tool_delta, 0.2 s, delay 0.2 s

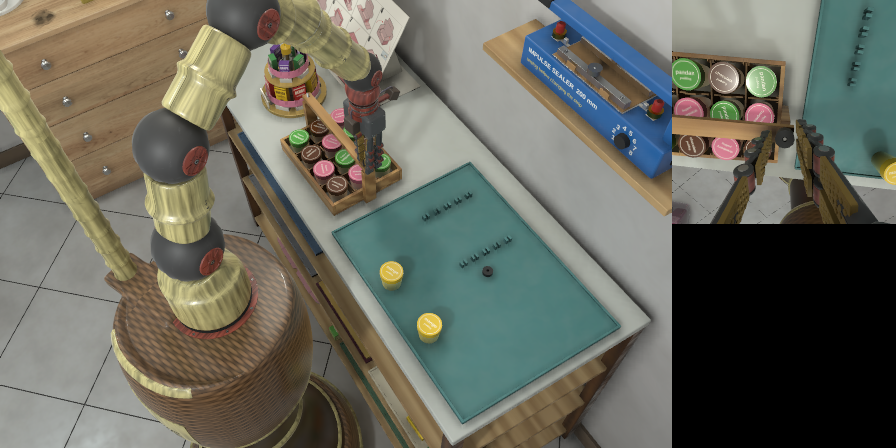R -24 1217 1035, 0 100 0, 63 0 -78, 31. Base. Camera 2199, -7 82 57, 100 8 0

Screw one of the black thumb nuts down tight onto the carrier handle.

R500500499500500500469 B500500500
